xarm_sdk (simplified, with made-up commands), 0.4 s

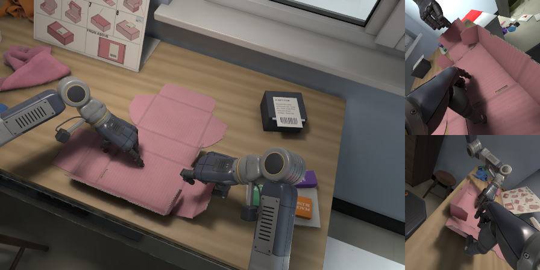R 449 -148 100, -1 15 -99, -3 99 15, 29, tips 16 17 107, 16 77 107, 6 44 74, -10 40 66, -22 39 60. L 487 103 13, 1 -1 -100, -2 100 -1, 71, tips 16 13 122, 15 -103 124, 6 -44 74, -10 -40 66, -21 -39 60. Base. Camera 122 -223 807, 55 16 -82, 38 -92 8
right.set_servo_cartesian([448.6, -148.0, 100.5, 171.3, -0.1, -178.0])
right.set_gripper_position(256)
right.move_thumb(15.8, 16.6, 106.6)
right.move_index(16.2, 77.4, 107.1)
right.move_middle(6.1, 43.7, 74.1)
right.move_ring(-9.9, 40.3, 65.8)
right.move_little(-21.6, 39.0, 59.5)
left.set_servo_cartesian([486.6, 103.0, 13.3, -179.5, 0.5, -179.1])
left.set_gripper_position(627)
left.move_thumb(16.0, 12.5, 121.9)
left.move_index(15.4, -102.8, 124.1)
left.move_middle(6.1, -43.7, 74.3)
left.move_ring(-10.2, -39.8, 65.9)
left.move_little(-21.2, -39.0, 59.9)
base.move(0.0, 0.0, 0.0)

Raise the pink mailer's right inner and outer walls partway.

right.set_servo_cartesian([446.2, -76.1, 122.8, 179.4, -0.2, -177.9])
right.set_gripper_position(249)
right.move_thumb(15.8, 17.6, 106.7)
right.move_index(15.8, 77.2, 107.0)
right.move_middle(6.1, 43.7, 74.2)
right.move_ring(-10.3, 40.3, 66.6)
right.move_little(-20.7, 39.0, 59.4)
left.set_servo_cartesian([484.6, 104.8, 0.7, -180.1, 0.0, -179.1])
left.set_gripper_position(497)
left.move_thumb(18.7, 7.4, 122.9)
left.move_index(16.5, -91.1, 127.2)
left.move_middle(6.2, -43.6, 74.8)
left.move_ring(-10.3, -39.7, 65.7)
left.move_little(-21.4, -38.7, 60.2)
base.move(-0.1, 0.0, 0.0)
